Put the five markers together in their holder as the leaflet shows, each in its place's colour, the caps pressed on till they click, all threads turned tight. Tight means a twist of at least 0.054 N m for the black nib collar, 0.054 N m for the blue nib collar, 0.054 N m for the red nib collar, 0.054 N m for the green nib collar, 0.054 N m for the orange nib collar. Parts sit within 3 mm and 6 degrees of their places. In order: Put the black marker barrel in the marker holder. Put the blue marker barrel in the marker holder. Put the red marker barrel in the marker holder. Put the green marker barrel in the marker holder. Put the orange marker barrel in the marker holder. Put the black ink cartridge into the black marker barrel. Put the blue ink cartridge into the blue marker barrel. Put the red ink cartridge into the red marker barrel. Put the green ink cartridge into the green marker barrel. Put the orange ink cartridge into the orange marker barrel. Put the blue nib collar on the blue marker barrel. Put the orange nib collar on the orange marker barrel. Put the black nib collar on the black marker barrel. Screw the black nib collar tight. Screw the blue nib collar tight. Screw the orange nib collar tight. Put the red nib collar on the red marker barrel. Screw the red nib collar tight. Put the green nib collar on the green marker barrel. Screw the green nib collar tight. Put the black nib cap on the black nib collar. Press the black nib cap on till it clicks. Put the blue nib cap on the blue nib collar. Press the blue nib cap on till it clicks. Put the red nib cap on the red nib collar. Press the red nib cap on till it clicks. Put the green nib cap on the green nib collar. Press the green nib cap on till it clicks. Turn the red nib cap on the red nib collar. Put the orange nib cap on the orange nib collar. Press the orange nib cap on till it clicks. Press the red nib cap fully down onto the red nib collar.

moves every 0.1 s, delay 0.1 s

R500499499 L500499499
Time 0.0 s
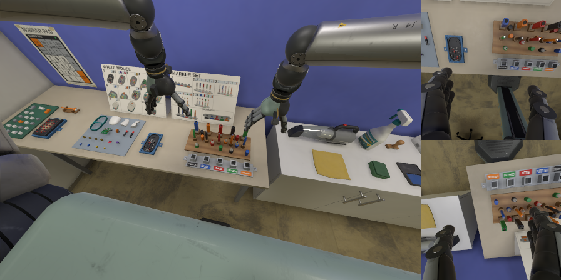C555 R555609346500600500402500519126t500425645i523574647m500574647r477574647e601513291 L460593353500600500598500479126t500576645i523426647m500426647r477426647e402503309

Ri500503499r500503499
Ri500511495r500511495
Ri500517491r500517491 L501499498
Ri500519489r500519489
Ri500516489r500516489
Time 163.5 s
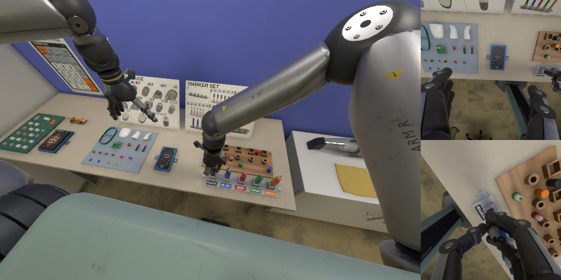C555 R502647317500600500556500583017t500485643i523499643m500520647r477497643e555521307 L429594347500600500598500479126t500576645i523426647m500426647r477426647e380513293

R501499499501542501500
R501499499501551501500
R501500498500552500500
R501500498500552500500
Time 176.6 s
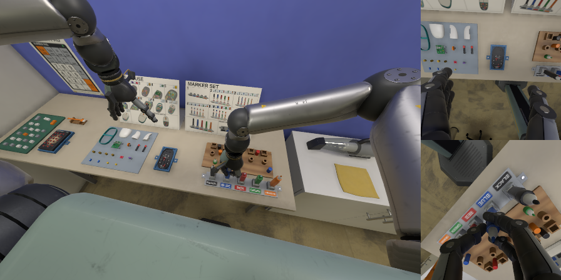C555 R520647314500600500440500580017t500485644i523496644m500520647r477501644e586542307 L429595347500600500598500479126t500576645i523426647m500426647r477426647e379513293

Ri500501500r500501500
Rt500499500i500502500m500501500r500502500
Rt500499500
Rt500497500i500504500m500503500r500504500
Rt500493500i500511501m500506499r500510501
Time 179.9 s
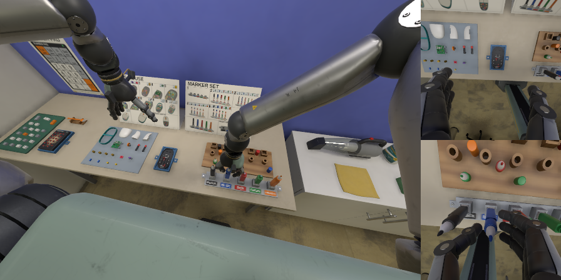C555 R520646314500600500599500512029t500476645i523522646m500522647r477522646e569517305 L429594347500600500598500479126t500576645i523426647m500426647r477426647e380513293

R501499498500447499500e502503501
R500498499500447499500
R501499499500451500500
R501500499500468500500
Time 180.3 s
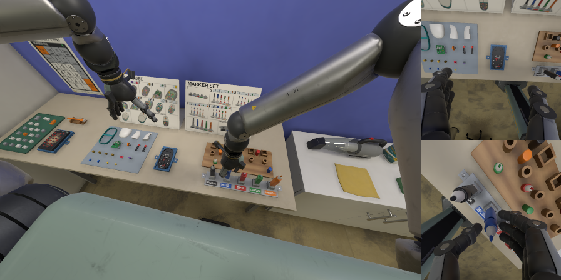C555 R520646314500600500562500579029t500476645i523522646m500522647r477522646e569517304 L429594347500600500598500479126t500576645i523426647m500426647r477426647e380513293

hold
R501499498500498500500
R501499499t500501500i500499500m500498500r500499500
Rt500505500i500495500m500495500r500495500
Rm500495500
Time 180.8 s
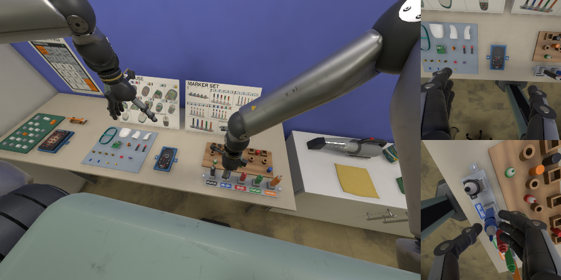C555 R520646314500600500545500589028t500476645i523522646m500522647r477521646e568515304 L429594347500600500598500479126t500576645i523426647m500426647r477426647e380513293

Rt500505500i500495500m500495500r500495500
Rt500505500i500495500m500495500r500495500
Rt500499500i500495500m500499500r500495500
Rt500499500i500495500r500495500
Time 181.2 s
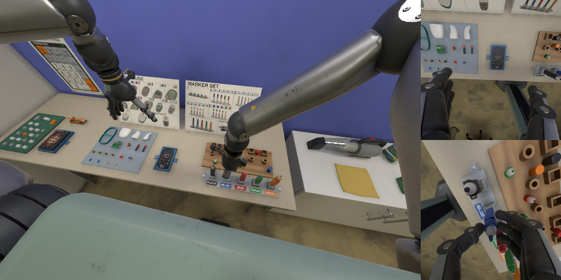C555 R520646314500600500545500589020t500480645i523516646m500518647r477516646e567515304 L429594347500600500598500479126t500576645i523426647m500426647r477426647e380513293

Ri500495500m500500499r500495500
Ri500495500r500495500
Ri500495500r500495500
Ri500495500r500495500
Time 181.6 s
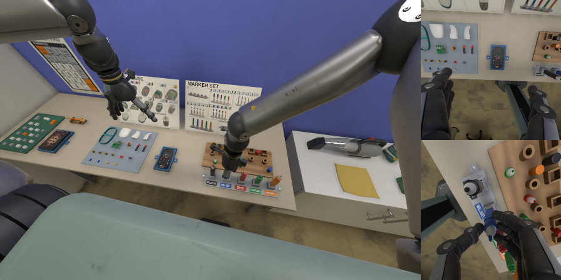C555 R520646314500600500545500589021t500479645i523510647m500518647r477510647e567515304 L429594347500600500598500479126t500576645i523426647m500426647r477426647e380513293

Rt500502500i500500499r500500499
Rt500507498i500498499m500496499r500498499
Rt500512496i500496498m500494498r500496498
R501499499500504500500t500513495i500495498m500492498r500495498
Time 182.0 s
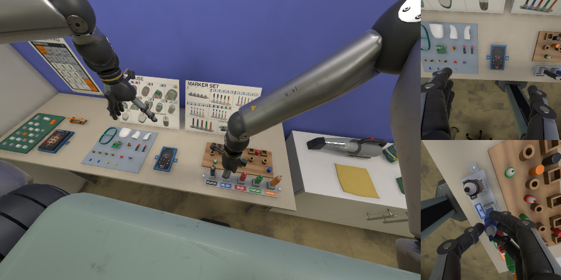C555 R520646314500600500545500589020t500480645i523507646m500518647r477507646e567515304 L429594347500600500598500479126t500576645i523426647m500426647r477426647e380513293

R501499499500522500500m500491497
R501500499500542501500i500497499m500489497r500497499
R501500499501552501500t500508497m500488496
R501500498501553500500
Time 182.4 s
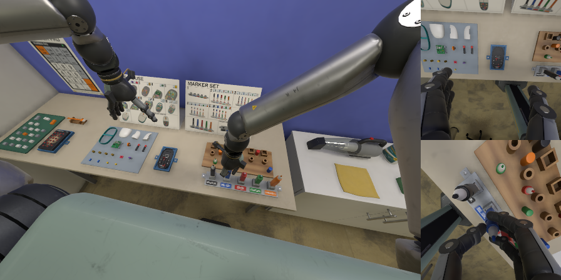C555 R520646314500600500578500563017t500485644i523502644m500520647r477502644e572519305 L429594347500600500598500479126t500576645i523426647m500426647r477426647e380513293

R500499498500554500500
R500499499500555501500e509512502
R501500499501553500500
R501500499501553500500
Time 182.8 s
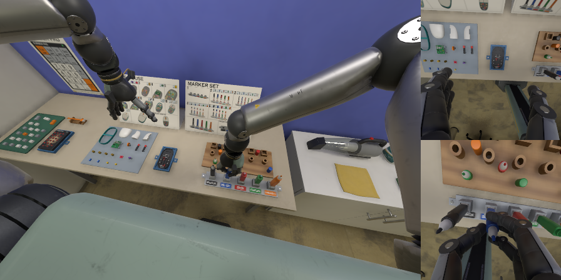C555 R520646314500600500600500497017t500484644i523501644m500519647r477501644e575523306 L429594347500600500598500479126t500576645i523426647m500426647r477426647e380513293

R501500498500554501500
R501499499500553501500
R501499499501553500500e506513502
R501500499501553500500
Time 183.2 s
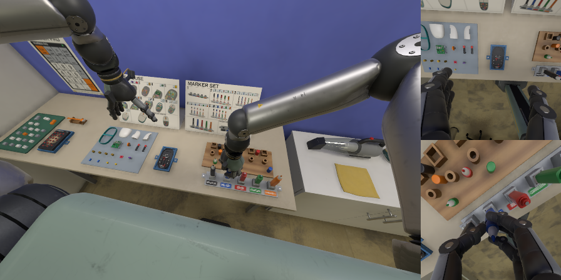C555 R520646314500600500568500427017t500484644i523501644m500519647r477501644e580530307 L429594347500600500598500479126t500576645i523426647m500426647r477426647e380513293

R501500499500555500500
R501500498500554500500e504513501
R501500499501553500500
R501500499501553500500
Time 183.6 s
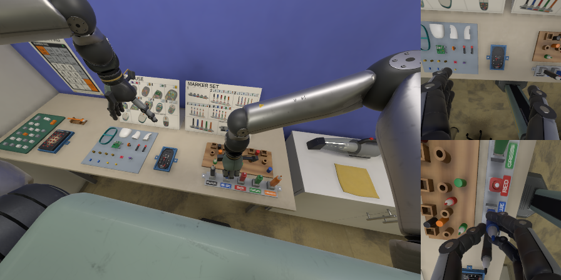C555 R520647314500600500494500400017t500484644i523501644m500519647r477501644e583536307 L429595347500600500598500479126t500576645i523426647m500426647r477426647e380513293

R501500498501553500500e506512500
R501500498501554500500
R501500499501553500500
R501500499501553500500m500487496e505511500
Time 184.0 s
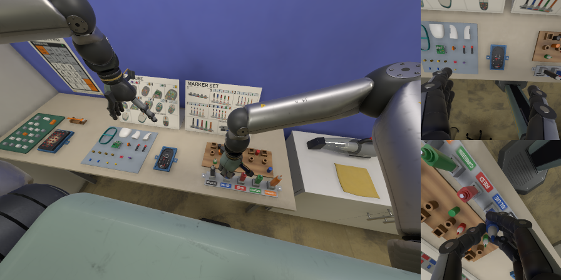C555 R520646314500600500424500435017t500484644i523501644m500519647r477501644e585540307 L429594347500600500598500479126t500576645i523426647m500426647r477426647e380513293

R501500498500553500500
R501499498500554500500e500499500
R501500499501554500500e497495501
R501500499501553500500
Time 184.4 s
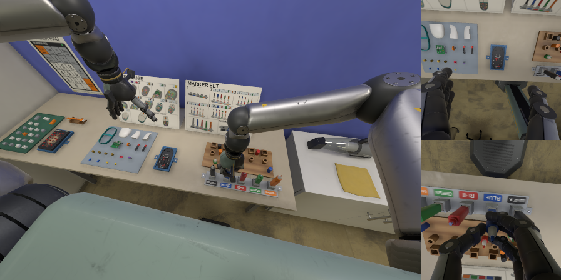C555 R520646314500600500400500509017t500484644i523501644m500519647r477501644e586543307 L429593347500600500598500479126t500576645i523426647m500426647r477426647e380512293

R500500498501554500500e500501501
R501500498500550500500t500506498m500490497e498498500
R501499499500532500500t500502499m500497499
Rt500499500m500501500
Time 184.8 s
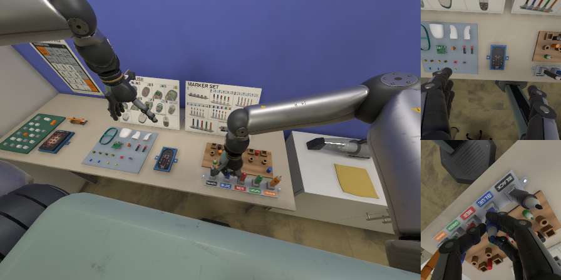C555 R520647314500600500435500576017t500484644i523501644m500519647r477501644e586544307 L429595347500600500598500479126t500576645i523426647m500426647r477426647e379513294

Ri500501500r500501500
R501500499500500500500t500499500i500502500m500501500r500502500
Rt500499500
Rt500497500i500504500m500503500r500504500
Rt500492500i500510501m500506500r500510501
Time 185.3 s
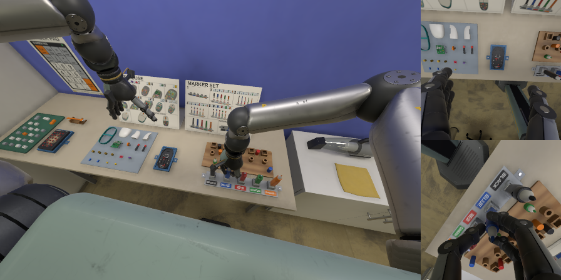C555 R520646314500600500443500582021t500482644i523502644m500521647r477502644e586543307 L429594347500600500598500479126t500576645i523426647m500426647r477426647e380513293

Ri500515502r500515502
Rt500495500i500515502m500503499r500515502
Rt500499501i500511502m500499500r500511502
Rm500498500
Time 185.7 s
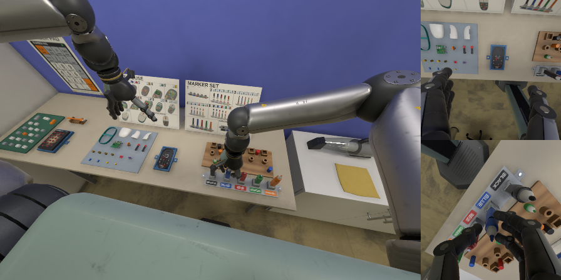C555 R520646314500600500443500582033t500475644i523517646m500526646r477517646e586543307 L429594347500600500598500479126t500576645i523426647m500426647r477426647e380513293

Rm500497500
Rt500501500m500497500r500502500
Ri500501500
Rm500498500
hold
R501499498500496500500
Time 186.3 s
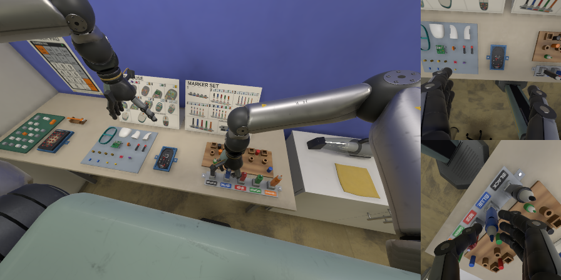C555 R520646314500600500443500582029t500476645i523522647m500522647r477522646e586543307 L429594347500600500598500479126t500576645i523426647m500426647r477426647e380513293

R500499498500478500500
R500499499500458500500e495489501
R501499499500449500500
R501500499500447500500
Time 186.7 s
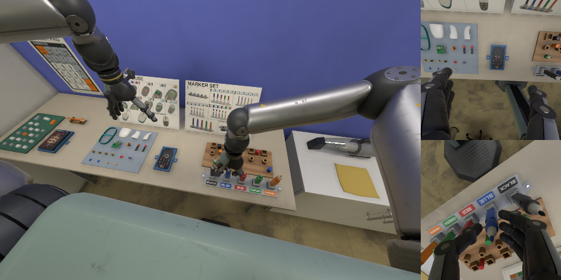C555 R520647314500600500410500543028t500476645i523522647m500522647r477522646e585540307 L429594347500600500598500479126t500576645i523426647m500426647r477426647e380513293

R501500499500446500500e494488500
R501499499500446500500
R501499499500446500500
R500499499499447500500e491488500
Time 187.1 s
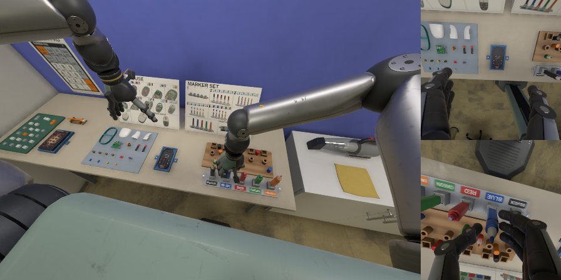C555 R520647314500600501403500475028t500476645i523522647m500522647r477522646e583536307 L429595347500600500598500479126t500576645i523426647m500426647r477426647e380513293

R500499499499446500500
R500499500500446500500
R501499499500446500500e491486499
R501499499500446500500
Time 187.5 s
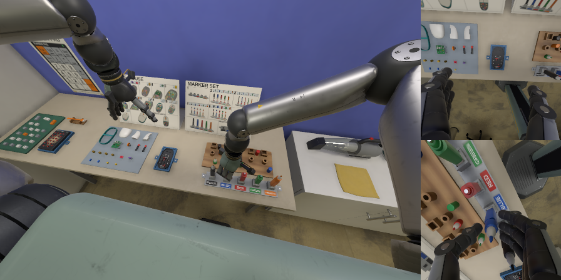C555 R520647314500600500460500408028t500476645i523522647m500522647r477522646e579529307 L429595347500600500598500479126t500576645i523426647m500426647r477426647e380513293

R500499499500447500500
R500499498500445500500e489486498
R501499498500447500500
R501499499500447500500
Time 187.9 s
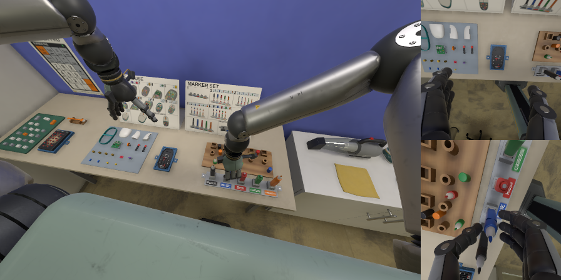C555 R520647314500600500528500404028t500476645i523522647m500522647r477522646e576525306 L429594347500600500598500479126t500576645i523426647m500426647r477426647e380513293

R500499499500446500500
R500499499500447500500e486488498
R500499499500447500500
R501499499500446499500e495498500
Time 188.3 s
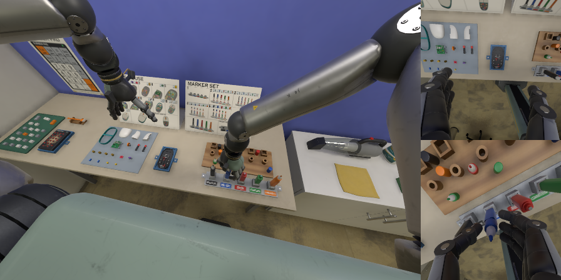C555 R520647314500600500589500453028t500476645i523522647m500522647r477522646e571520305 L429594347500600500598500479126t500576645i523426647m500426647r477426647e380513293

R501499499500446500500
R501500499500446500500e502504501
R501499499500446500500
R501499498500448500500e499500500
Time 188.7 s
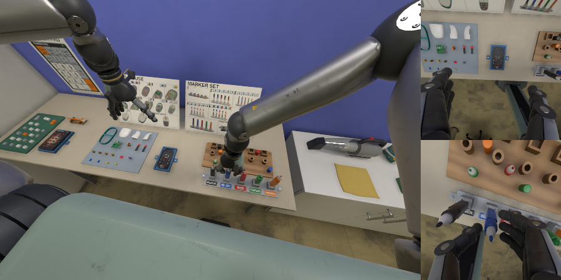C555 R520647314500600500595500532028t500476645i523522647m500522647r477522646e570518305 L429594347500600500598500479126t500576645i523426647m500426647r477426647e380513294

R501499499500447500500e499500500
R501500498500449500500
R501499499500469500500
R500499499500489500500
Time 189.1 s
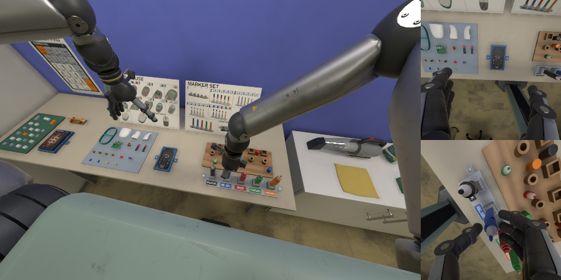C555 R520647314500600500549500587028t500476645i523522647m500522647r477522646e569517305 L429594347500600500598500479126t500576645i523426647m500426647r477426647e380513293

hold
Rt500502500i500498500m500498500r500499500
Rt500505500i500495500m500495500r500495500
Rt500505500
Rt500505500i500495500m500495500r500495500
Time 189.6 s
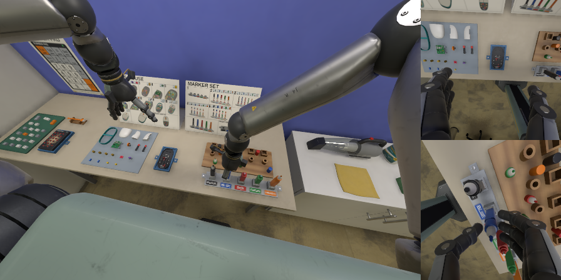C555 R520647314500600500545500589025t500478645i523520647m500520647r477521646e568517304 L429594347500600500598500479126t500576645i523426647m500426647r477426647e380513293

Rt500505500i500495500m500495500r500495500
Rt500500499i500495500m500499500r500495500
Ri500495500m500500499r500495500
Rt500499499i500495500r500495500
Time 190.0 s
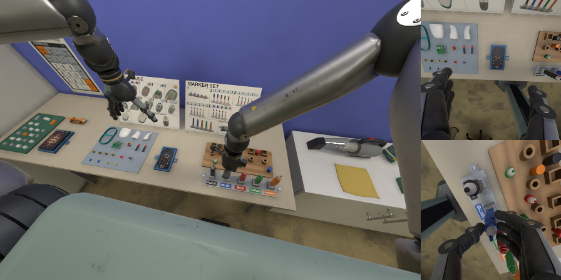C555 R520647314500600500546500589020t500481645i523514647m500518647r477515646e568517304 L429594347500600500598500479126t500576645i523426647m500426647r477426647e380513294

Ri500495500r500495500
Ri500495500r500495500
Ri500495500r500495500
Ri500496500r500495500
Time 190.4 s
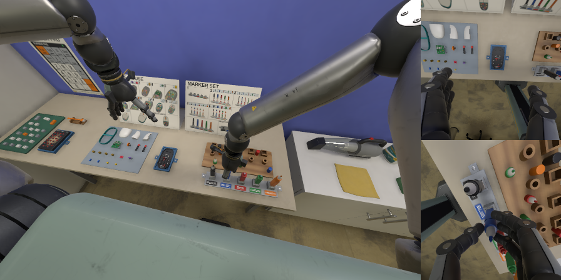C555 R520647314500600500546500589021t500479645i523508647m500518646r477508647e568517304 L429594347500600500598500479126t500576645i523426647m500426647r477426647e380513293

Rt500506499i500498499m500497500r500498499
Rt500512496i500496497m500494498r500496497
Rt500516493i500494496m500491497r500495496
Rt500514494m500490496
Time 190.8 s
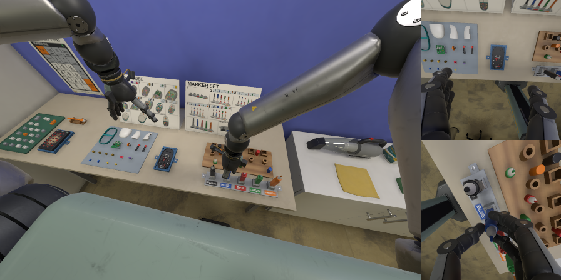C555 R520647314500600500546500589019t500482644i523504646m500518647r477504645e568517304 L429594347500600500598500479126t500576645i523426647m500426647r477426647e380513293

Ri500496499m500487496r500496499
Rt500510497m500485496
Rm500485495
R501499499500503500500i500499500m500484495
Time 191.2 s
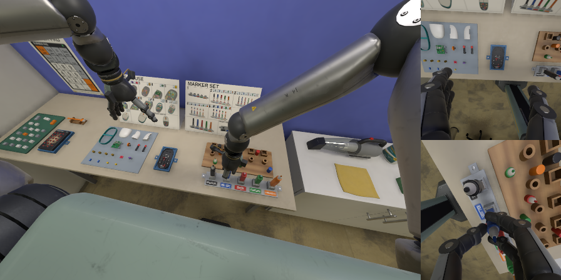C555 R520647314500600500546500589017t500486643i523499643m500520647r477500643e568517304 L429594347500600500598500479126t500576645i523426647m500426647r477426647e380513293

R501499499500522500500t500511496i500498500r500499500
R501500499500542500500
R501500499500551500500
R501500498500554500500m500482495r500499500
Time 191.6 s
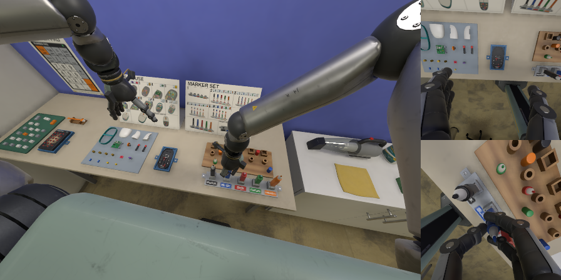C555 R520647314500600500571500571017t500486644i523497643m500520647r477498643e571519305 L429594347500600500598500479126t500576645i523426647m500426647r477426647e380513294

R501500498500554500500
R501500498501554500500e510512502
R501500499501554500500
R501500498500553500500
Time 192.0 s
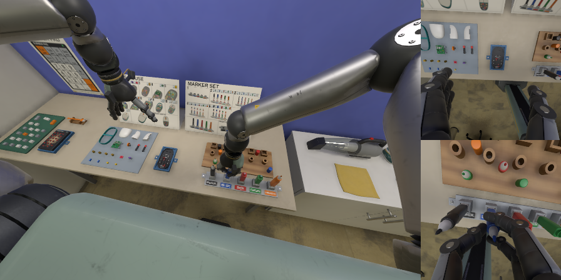C555 R520647314500600500600500498017t500486644i523497643m500520648r477498643e576525306 L429594347500600500598500479126t500576645i523426647m500426647r477426647e380513293

R501500498500553501500
R502500499501553501500e508512501
R502500499501553500500
R501500499501553500500
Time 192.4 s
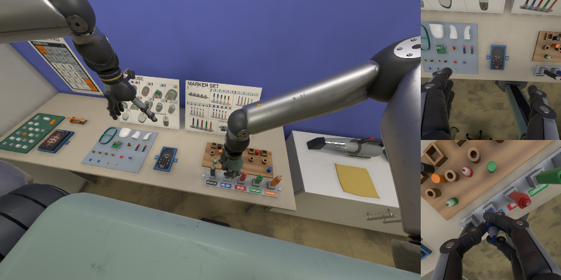C555 R520647314500600500569500427017t500485644i523497643m500520648r477498643e580530307 L429594347500600500598500479126t500576645i523426647m500426647r477426647e380513293

R501500498500553500500
R501500498500553500500
R501500499501554500500e504512501
R500500499501554500500t500512495i500499499m500482493r500499499
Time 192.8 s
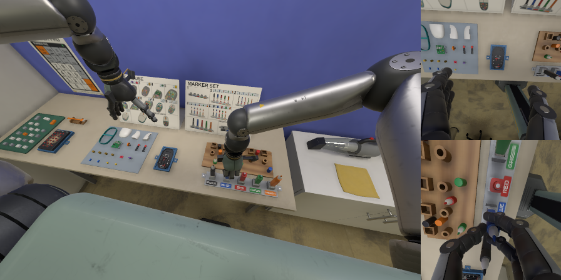C555 R520647314500600500496500400017t500485644i523497643m500520648r477498643e583536307 L429594347500600500598500479126t500576645i523426647m500426647r477426647e380513293

R500500498501554500500
R501500498501554500500
R501500499501553500500e503509500
R501500499501553500500
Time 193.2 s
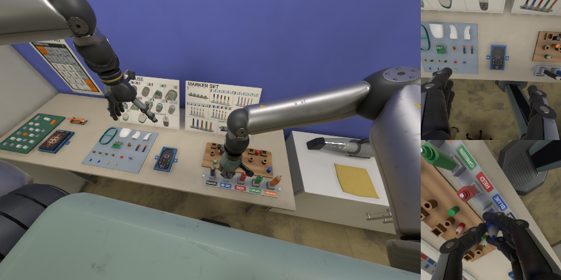C555 R520647314500600500426500433017t500485644i523496642m500520647r477497642e586542307 L429595347500600500598500479126t500576645i523426647m500426647r477426647e380513294

R501500499501553500500e501507500
R501500498501553500500e499500500
R501500498500553500500
R501500498500551500500e501506500
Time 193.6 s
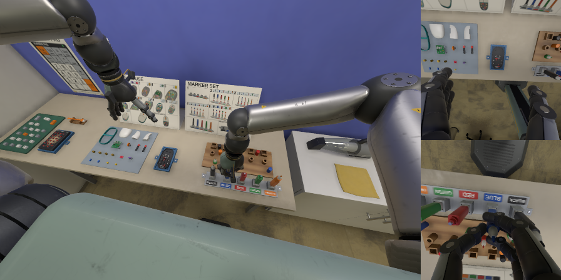C555 R520647314500600500400500507017t500485644i523496642m500520647r477497642e586544307 L429594347500600500598500479126t500576645i523426647m500426647r477426647e380513293

R501500499500540500500e499498501
R501500499501526500500e495491501
R501500499501520500500
R500500499500518500500
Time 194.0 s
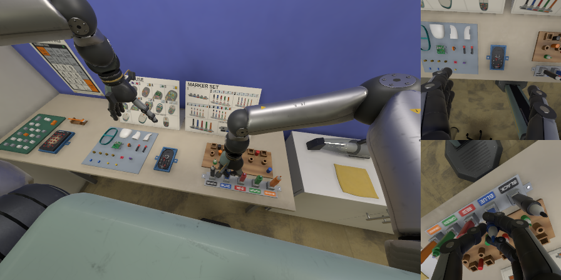C555 R520648314500600500421500561017t500485644i523496642m500520647r477497642e586544307 L429595347500600500598500479126t500576645i523426647m500426647r477426647e379513294

R501500499500519500500
R501500499500518500500
R501500499500511500500
hold
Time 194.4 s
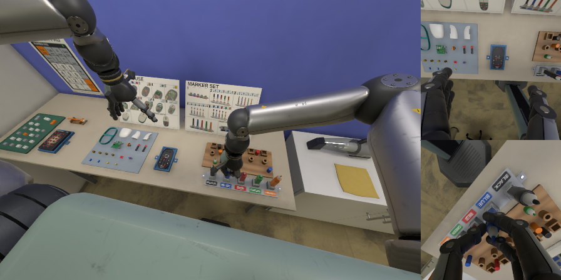C555 R520647314500600500440500580017t500485644i523496642m500520647r477497642e587545307 L429595347500600500598500479126t500576645i523426647m500426647r477426647e380513294

hold
Rt500509497m500486496r500500501
Rt500503499m500495499r500500501
Rt500499500m500501500r500501500
Ri500501500
Ri500502500r500501499
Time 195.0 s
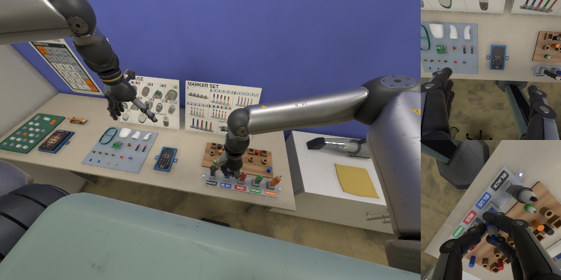C555 R520647314500600500443500582020t500484644i523496642m500521648r477497643e587545307 L429595347500600500598500479126t500576645i523426647m500426647r477426647e379513294

Rt500499500m500501500r500502500
Rt500497499i500504500m500503499r500504500
Rt500492500i500511502m500506499r500511502
Rt500491500i500516503m500506499r500516503
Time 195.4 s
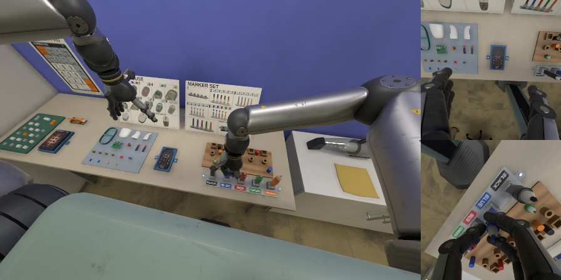C555 R520648314500600500443500582024t500482644i523499642m500523647r477500642e587545307 L429595347500600500598500479126t500576645i523426647m500426647r477426647e379513293

Rt500494501i500520504m500503500r500518504
Rm500499500r500514502
Rt500500501i500509501r500509501
Rt500501500i500505500m500497500
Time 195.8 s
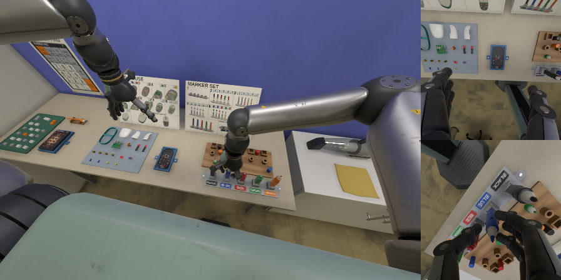C555 R520648314500600500443500582034t500475645i523517646m500527647r477517646e587545307 L429595347500600500598500479126t500576645i523426647m500426647r477426647e379513293

Rm500497500
Rm500497500
Rm500497500
hold
R501498499t500499500i500502500m500501500r500502500
R501492499
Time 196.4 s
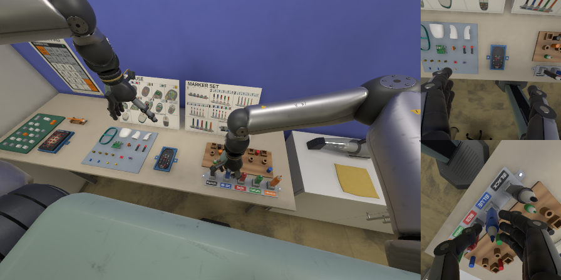C555 R520648314500600500443500582029t500476645i523522646m500522646r477522646e587545307 L429595347500600500598500479126t500576645i523426647m500426647r477426647e379513293

R500483499500498500500e499485499
R500472499500497500500e498468497
R502465498500495500500e500462494
R512467495500487500500e511470490
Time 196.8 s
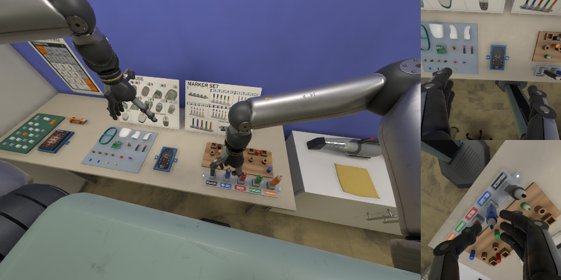C555 R520638314500600500440500580031t500475645i523524646m500524647r477523646e586538306 L429594347500600500598500479126t500576645i523426647m500426647r477426647e379513293

R524475493500479500500e523479486
R531486492500472500500e529484484
R533495491499468500500
R533499491499466500500
